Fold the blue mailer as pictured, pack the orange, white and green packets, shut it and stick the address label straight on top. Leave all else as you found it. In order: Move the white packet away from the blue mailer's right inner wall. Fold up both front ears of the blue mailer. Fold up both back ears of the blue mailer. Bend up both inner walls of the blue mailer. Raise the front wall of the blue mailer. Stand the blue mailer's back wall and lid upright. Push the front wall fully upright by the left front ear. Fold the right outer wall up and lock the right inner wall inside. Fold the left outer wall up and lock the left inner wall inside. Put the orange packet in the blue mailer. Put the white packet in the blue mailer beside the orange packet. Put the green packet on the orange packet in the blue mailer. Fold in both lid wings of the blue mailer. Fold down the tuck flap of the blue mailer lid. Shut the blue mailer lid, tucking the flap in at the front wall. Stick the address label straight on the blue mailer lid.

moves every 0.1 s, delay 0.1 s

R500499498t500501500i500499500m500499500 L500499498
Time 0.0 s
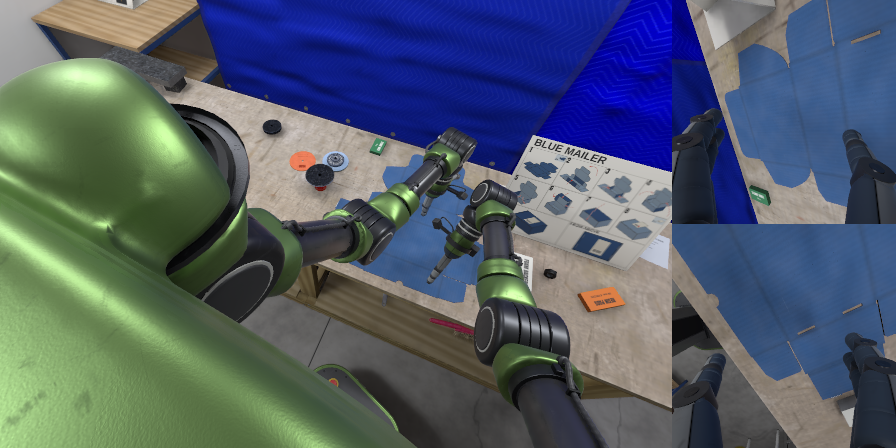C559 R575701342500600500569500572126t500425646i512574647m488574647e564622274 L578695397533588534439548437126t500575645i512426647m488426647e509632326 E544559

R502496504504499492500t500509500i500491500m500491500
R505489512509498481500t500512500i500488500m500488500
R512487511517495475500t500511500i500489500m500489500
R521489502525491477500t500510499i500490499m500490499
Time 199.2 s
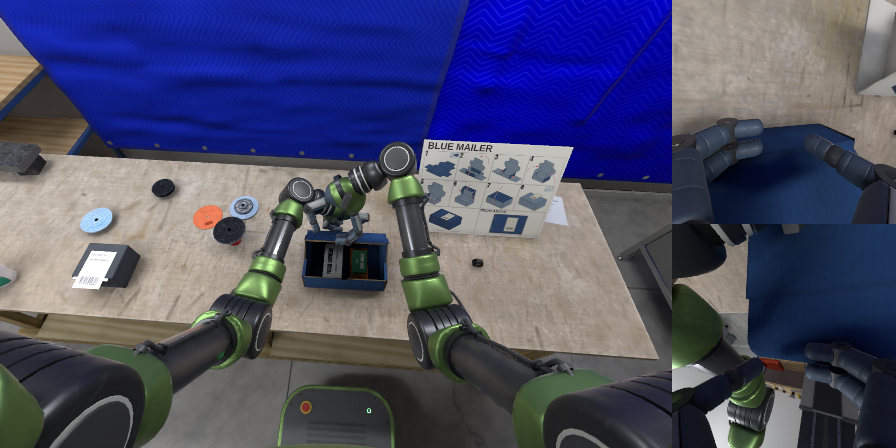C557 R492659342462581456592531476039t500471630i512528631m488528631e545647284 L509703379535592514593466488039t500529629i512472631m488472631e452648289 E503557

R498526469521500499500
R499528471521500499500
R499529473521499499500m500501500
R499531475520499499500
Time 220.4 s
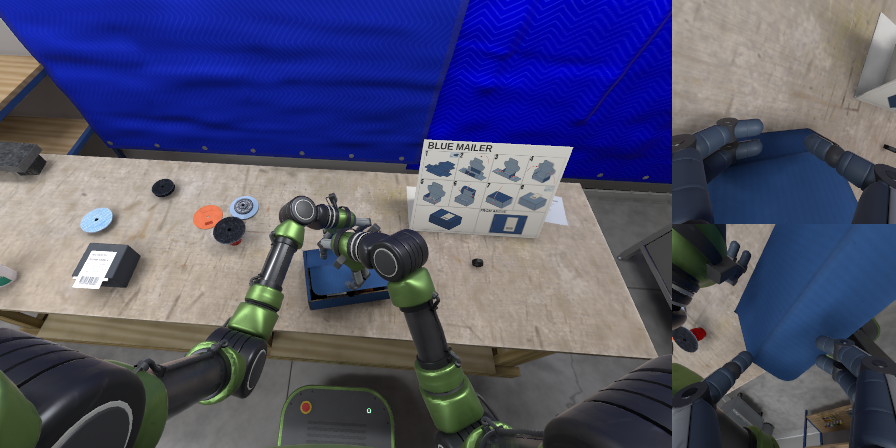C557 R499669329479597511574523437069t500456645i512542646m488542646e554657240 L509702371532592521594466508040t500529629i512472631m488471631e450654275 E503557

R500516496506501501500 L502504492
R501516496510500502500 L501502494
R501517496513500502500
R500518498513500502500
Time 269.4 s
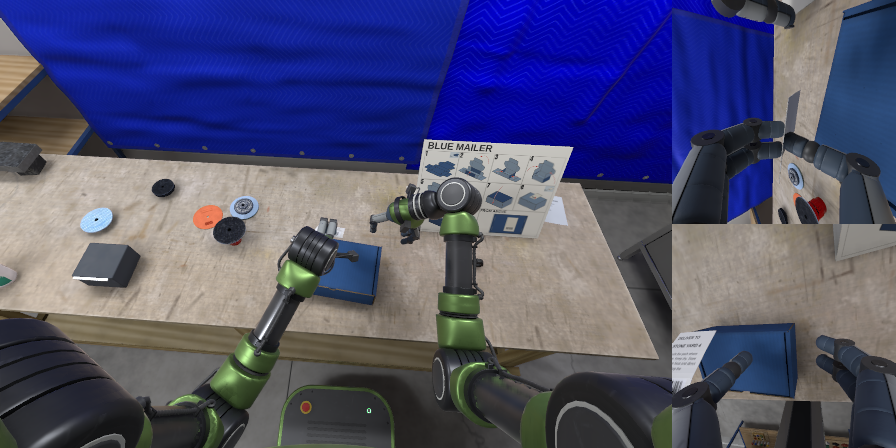C557 R534680359482598512596520483070t500456646i512543647m488543647e554654267 L497676357515554583489584447000t500507629i512493630m488493630e444657252 E503557

hold
hold
Li500504497
hold
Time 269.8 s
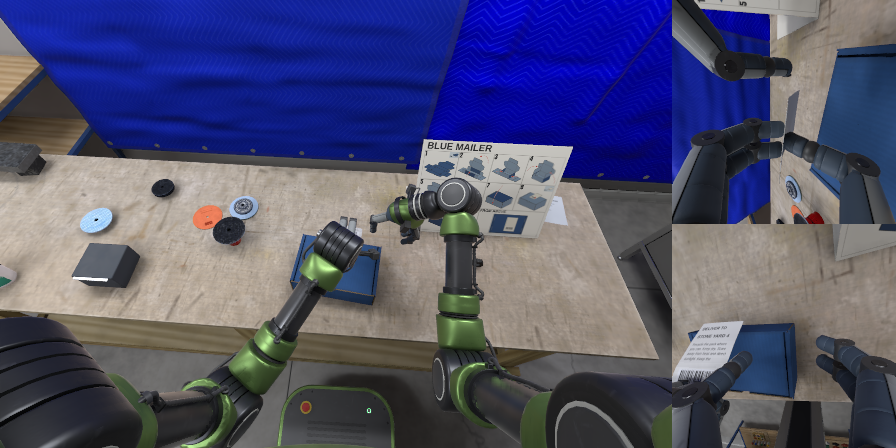C557 R534680359481597512596521483070t500456646i512543647m488543647e554654267 L506677358516556581489583445000t500507629i512493630m488493630e448657257 E503557

hold
hold
R500499500 L500500500
L499500500
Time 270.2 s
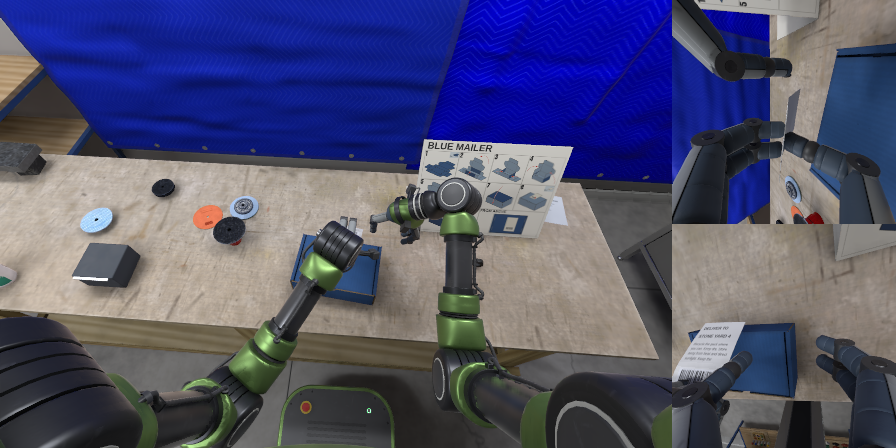C557 R534680359481597512596521483070t500456646i512543647m488543647e554654267 L506677358516556581489583445000t500507629i512493630m488493630e448657257 E503557

hold
hold
hold
hold
L499508496
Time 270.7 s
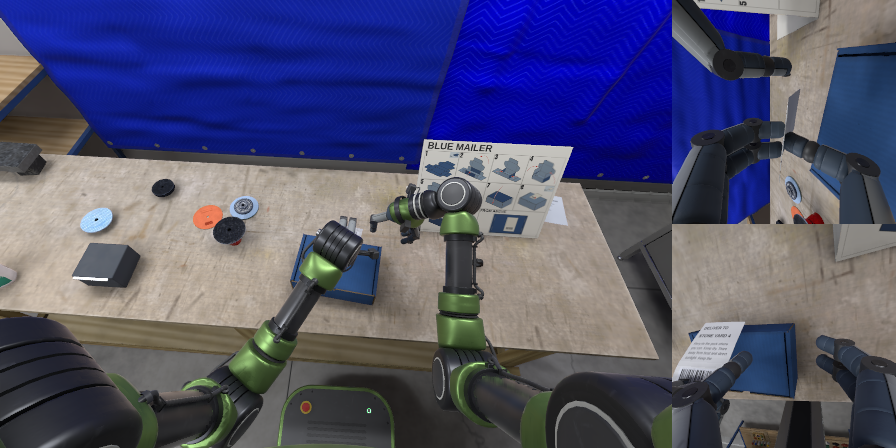C557 R534680359481597512596521483070t500456646i512543647m488543647e554654267 L506677358516556581489583445000t500507629i512493630m488493630e448657257 E503557

R498500499 L498516493
R486501499 L497522487
R471502500 L496522483
R460502500 L496521480
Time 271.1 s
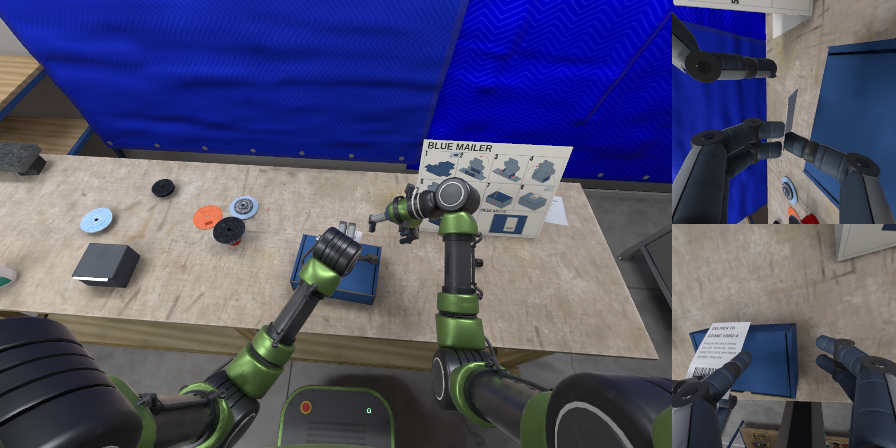C557 R531680359481598512596520483070t500456646i512543647m488543647e553654267 L505682356516556581489583445000t500507629i512493630m488493630e446657254 E503557

R454503500 L495520478
R452503500 L495518477
R452504500 L495518476
R452505499 L495517475
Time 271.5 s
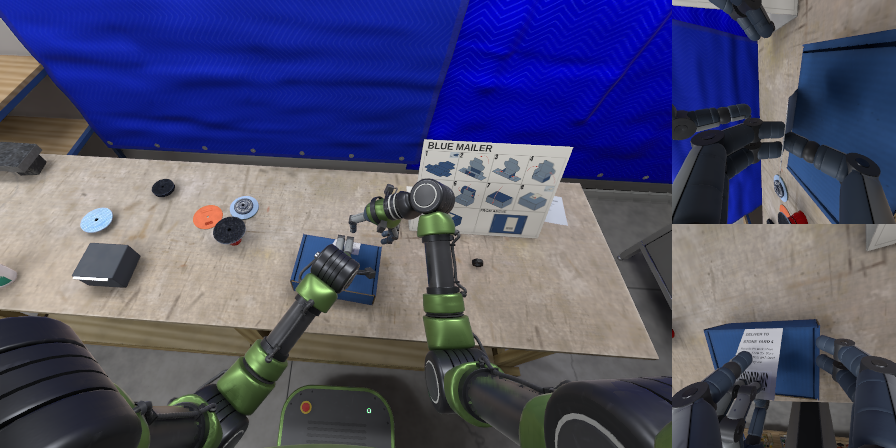C557 R517681360482598512596520483070t500456646i512543647m488543647e551654267 L504688349516556581489583445000t500507629i512493630m488493630e442657249 E503557

R453507499 L496516476
R454510498 L497512482
R456514498500500498500 L498506489
R463522497499500494500
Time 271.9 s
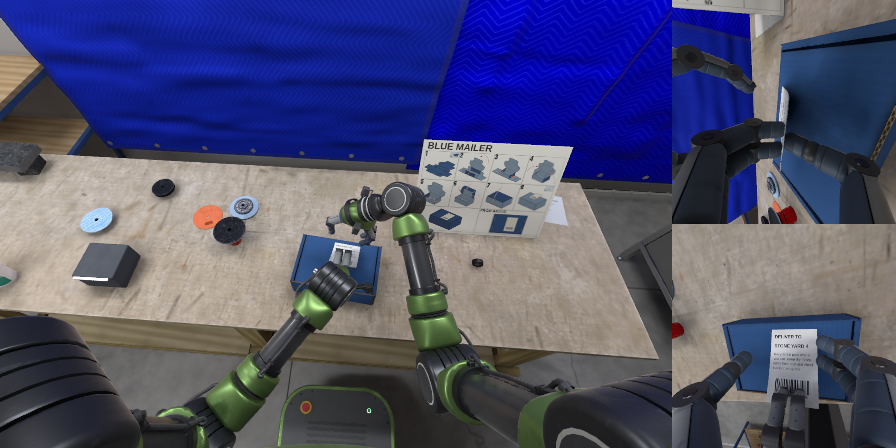C557 R504684360482598512596520483070t500456646i512543647m488543647e548654268 L503692344516556581489583445000t500507629i512493630m488493630e438657245 E503557

R471528497499501490500
R482525497499501491500 L500500499
hold
hold
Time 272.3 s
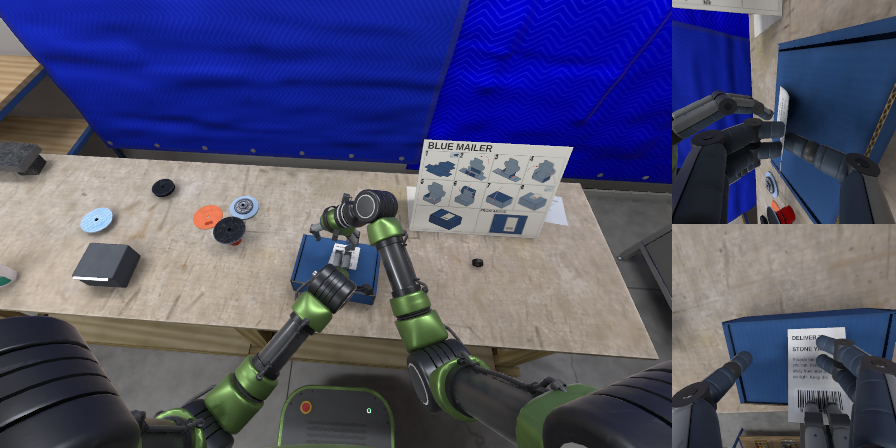C557 R496692359491599511598511482070t500456646i512543647m488543647e544653269 L503693343516556581489583445000t500507629i512493630m488493630e438657244 E503557

R499501498
hold
hold
R500504499500500498500 L501499501500499500500
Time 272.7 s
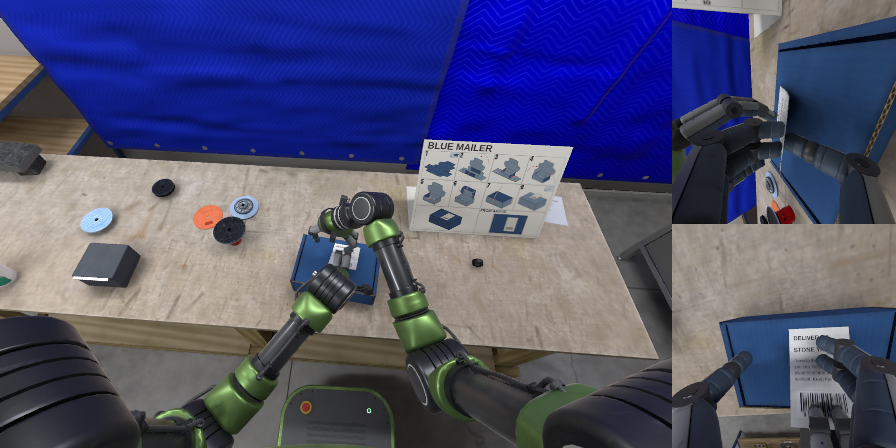C557 R495692359492599511598510482070t500456646i512543647m488543647e544653269 L503693343516556581489583445000t500507629i512493630m488493630e438657244 E503557

R499508499499500496500 L502499502500497500500
R499512499499500495500
R499513499499500495500 L502499501
R500512500499500495500
